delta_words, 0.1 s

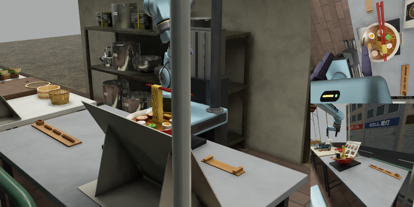R 69 202 1263, 32 88 -34, -72 -1 -70, 72. Base. Camera 540, -1 29 96, 100 3 0

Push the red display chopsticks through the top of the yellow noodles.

R right 7 up 8 away 6 tipaway 0 B500500500
